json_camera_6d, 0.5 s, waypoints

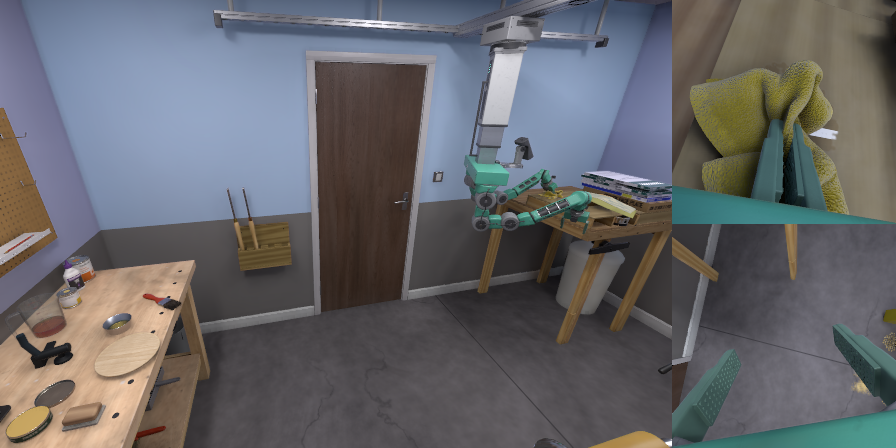R 1489 30 1832, 30 74 60, 66 29 -69, 104. L 1823 -247 2439, 67 61 42, 21 38 -90, 5. Base. Camera 1989, 0 -92 -40
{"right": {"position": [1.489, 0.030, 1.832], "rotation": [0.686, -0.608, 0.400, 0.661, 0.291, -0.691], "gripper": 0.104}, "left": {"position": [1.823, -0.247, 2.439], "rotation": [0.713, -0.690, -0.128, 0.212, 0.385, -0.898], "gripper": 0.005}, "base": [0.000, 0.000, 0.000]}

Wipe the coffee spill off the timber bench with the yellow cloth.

{"right": {"position": [1.488, 0.031, 1.831], "rotation": [0.686, -0.607, 0.400, 0.661, 0.291, -0.692], "gripper": 0.104}, "left": {"position": [1.858, -0.224, 2.405], "rotation": [0.729, -0.674, -0.119, 0.208, 0.384, -0.900], "gripper": 0.000}, "base": [0.000, 0.000, 0.000]}
